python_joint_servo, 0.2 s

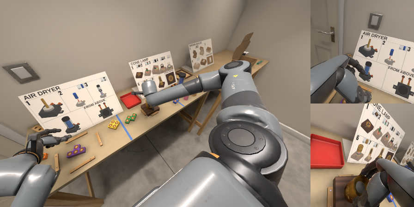R joints 67 78 -89 116 40 -69 108, 588 -305 84, 1 0 -100, 79 -61 1, 50, tips 15 11 123, 26 78 125, 6 78 124, -13 42 57. L joints -2 38 -21 136 3 -68 99, 537 177 170, 46 -56 -69, -77 -63 -1, 29, tips 16 -15 123, 26 -77 125, 6 -44 74, -13 -40 66. Torso joints 697. Base. Head -33 45. Camera 118 -45 595, 59 -39 -71, -55 -84 0
right.servo_j([1.163, 1.365, -1.562, 2.025, 0.706, -1.212, 1.890])
right.gripper.move(0.050)
right.move_thumb(0.015, 0.011, 0.123)
right.move_index(0.026, 0.078, 0.125)
right.move_middle(0.006, 0.078, 0.124)
right.move_ring(-0.013, 0.042, 0.057)
left.servo_j([-0.026, 0.667, -0.374, 2.376, 0.048, -1.183, 1.734])
left.gripper.move(0.029)
left.move_thumb(0.016, -0.015, 0.123)
left.move_index(0.026, -0.077, 0.125)
left.move_middle(0.006, -0.044, 0.074)
left.move_ring(-0.013, -0.040, 0.066)
torso.move(0.697)
base.move(0.000, 0.000, 0.000)
head.move(-0.581, 0.783)

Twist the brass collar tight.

right.servo_j([1.166, 1.340, -1.553, 2.014, 0.727, -1.272, 1.945])
right.gripper.move(0.035)
right.move_thumb(0.023, 0.039, 0.119)
right.move_index(0.025, 0.065, 0.123)
right.move_middle(0.006, 0.064, 0.121)
right.move_ring(-0.013, 0.041, 0.057)
left.move_ring(-0.013, -0.041, 0.066)
head.move(-0.578, 0.783)
